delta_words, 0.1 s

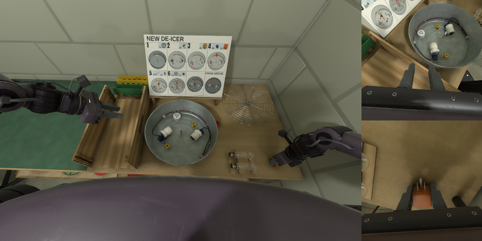R 465 670 168, 0 100 0, 93 0 37, 33. L -247 435 297, 57 76 30, 47 0 -88, 28. Base. Camera 685, 0 86 51, 100 0 0

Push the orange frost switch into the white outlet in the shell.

R left 1 up 22 cw 1 close 33 L right 0 B500500500
